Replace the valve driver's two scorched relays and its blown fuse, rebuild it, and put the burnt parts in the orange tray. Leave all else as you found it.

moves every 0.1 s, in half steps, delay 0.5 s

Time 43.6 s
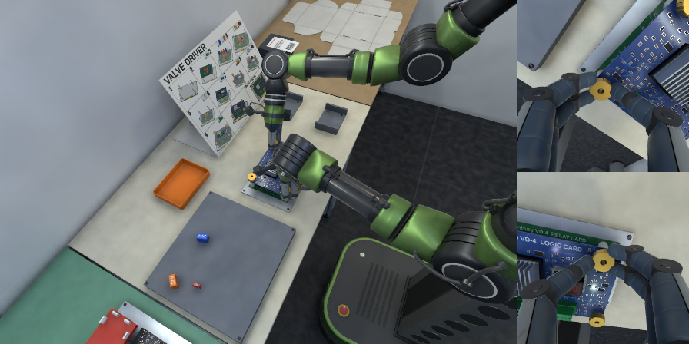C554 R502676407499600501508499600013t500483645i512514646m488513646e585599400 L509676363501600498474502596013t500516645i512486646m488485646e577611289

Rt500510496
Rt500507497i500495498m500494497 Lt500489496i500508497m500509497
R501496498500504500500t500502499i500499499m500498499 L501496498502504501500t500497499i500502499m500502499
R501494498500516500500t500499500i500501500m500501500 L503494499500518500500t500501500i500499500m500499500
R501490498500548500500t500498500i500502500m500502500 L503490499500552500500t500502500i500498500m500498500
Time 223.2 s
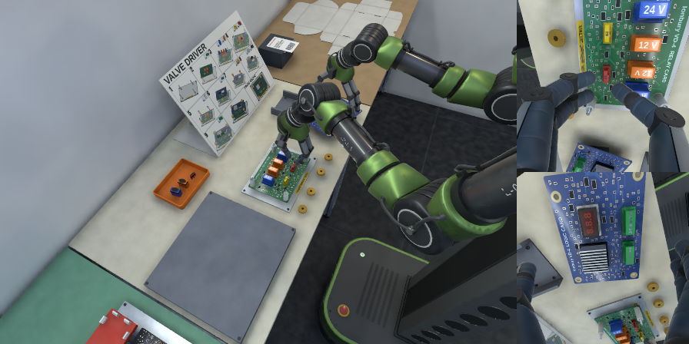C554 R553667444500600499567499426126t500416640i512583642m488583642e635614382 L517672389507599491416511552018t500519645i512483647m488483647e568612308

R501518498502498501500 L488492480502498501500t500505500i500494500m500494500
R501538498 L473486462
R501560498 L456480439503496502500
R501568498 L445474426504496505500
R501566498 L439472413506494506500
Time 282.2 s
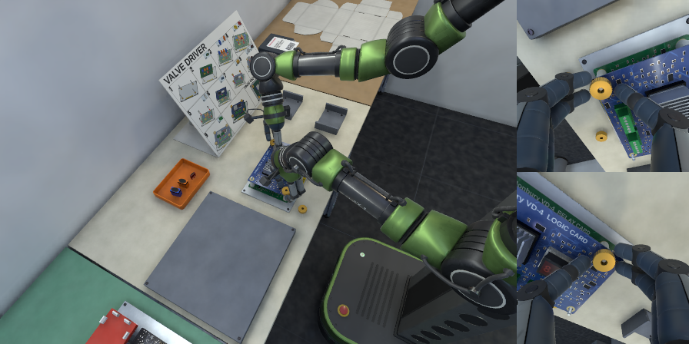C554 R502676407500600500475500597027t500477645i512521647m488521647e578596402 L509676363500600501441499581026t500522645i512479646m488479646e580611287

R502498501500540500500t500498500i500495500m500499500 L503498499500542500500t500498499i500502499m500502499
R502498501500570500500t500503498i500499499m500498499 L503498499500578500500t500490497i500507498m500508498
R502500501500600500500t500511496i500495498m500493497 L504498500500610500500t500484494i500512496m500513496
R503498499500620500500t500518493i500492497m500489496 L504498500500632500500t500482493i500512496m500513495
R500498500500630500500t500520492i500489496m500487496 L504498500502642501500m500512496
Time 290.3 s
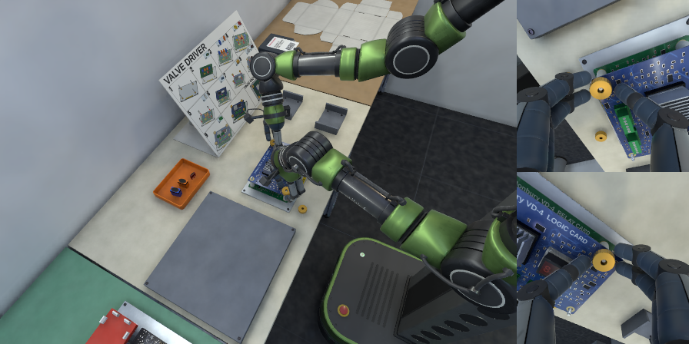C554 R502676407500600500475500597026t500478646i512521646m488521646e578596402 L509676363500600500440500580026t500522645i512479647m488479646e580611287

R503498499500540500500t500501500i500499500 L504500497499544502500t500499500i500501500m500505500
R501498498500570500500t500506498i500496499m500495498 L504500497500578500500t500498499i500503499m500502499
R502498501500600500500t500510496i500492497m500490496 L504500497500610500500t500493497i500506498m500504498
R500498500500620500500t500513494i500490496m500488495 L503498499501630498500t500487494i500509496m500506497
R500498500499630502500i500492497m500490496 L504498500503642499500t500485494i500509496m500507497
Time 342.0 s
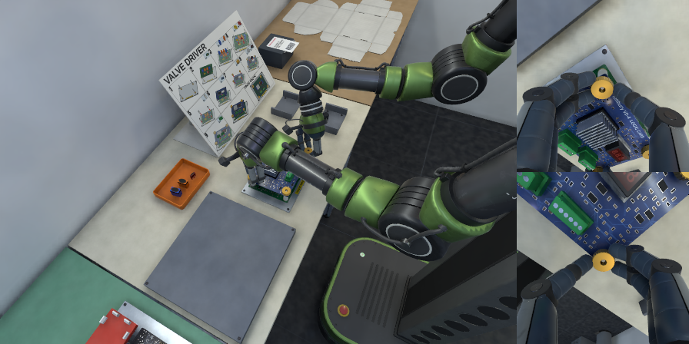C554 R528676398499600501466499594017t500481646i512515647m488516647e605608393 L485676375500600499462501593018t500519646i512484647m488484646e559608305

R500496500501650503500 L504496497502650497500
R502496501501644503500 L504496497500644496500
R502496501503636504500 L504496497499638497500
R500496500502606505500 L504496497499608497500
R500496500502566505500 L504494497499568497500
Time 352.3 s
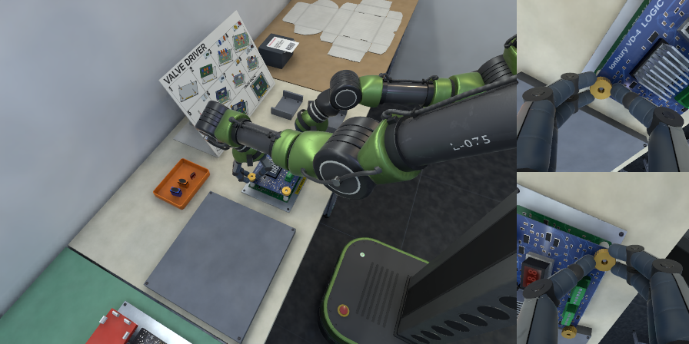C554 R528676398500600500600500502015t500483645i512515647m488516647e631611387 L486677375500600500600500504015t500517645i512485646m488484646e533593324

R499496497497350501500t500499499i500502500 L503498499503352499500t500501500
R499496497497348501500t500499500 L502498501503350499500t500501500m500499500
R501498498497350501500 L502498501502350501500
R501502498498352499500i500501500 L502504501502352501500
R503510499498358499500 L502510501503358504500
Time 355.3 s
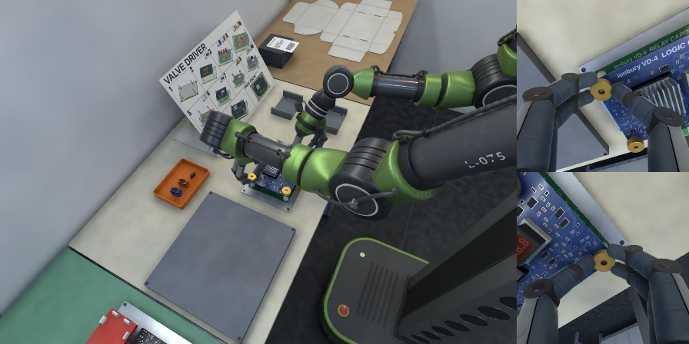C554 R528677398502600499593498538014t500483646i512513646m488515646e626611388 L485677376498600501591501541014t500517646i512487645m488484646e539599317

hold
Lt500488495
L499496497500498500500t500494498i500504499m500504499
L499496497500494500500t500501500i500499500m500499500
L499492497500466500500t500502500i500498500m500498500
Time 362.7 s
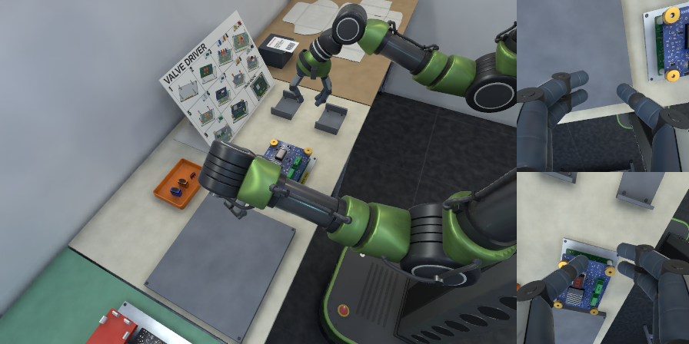C554 R529648423500600500600500490031t500475646i512524646m488524647e624611389 L486648336485599508569505572031t500524646i512476646m488476646e562610294

L503500499
L503502499
hold
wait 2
R504498497
hold
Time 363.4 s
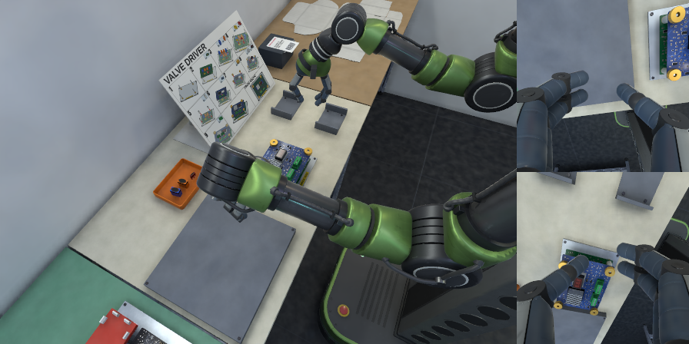C554 R529648423500600500600500490031t500475646i512524646m488524647e624611389 L486648335486599507567504574031t500524646i512476646m488476646e563610294

hold
hold
hold
hold
hold
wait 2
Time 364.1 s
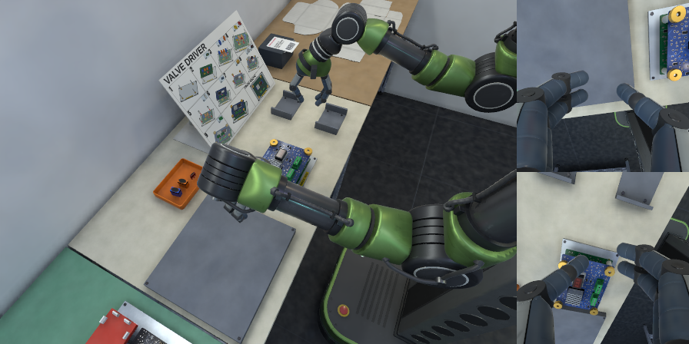C554 R529648423500600500599500490031t500475646i512524646m488524647e624611389 L486648335486599507567504574031t500524646i512476646m488476646e563610294

hold
hold
hold
hold
hold
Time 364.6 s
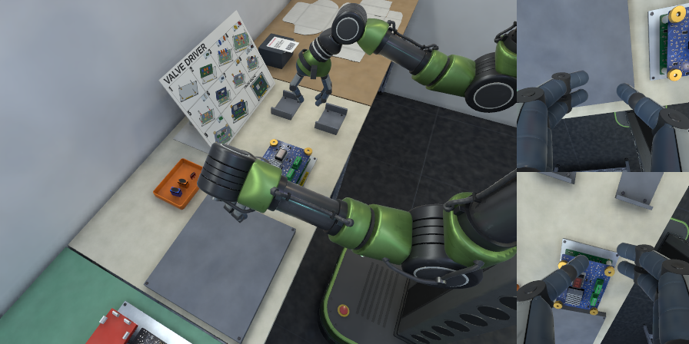C554 R529648423500600500599500490031t500475646i512524646m488524647e624611389 L486648335486599507567504574031t500524646i512476646m488476646e563610294

hold
hold
hold
hold
hold
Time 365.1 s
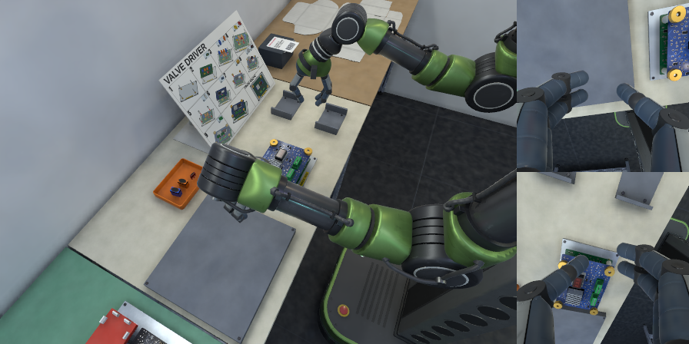C554 R529648423500600500599500490031t500475646i512524646m488524647e624611389 L486648335486599507567504574031t500524646i512476646m488476646e563610294

done
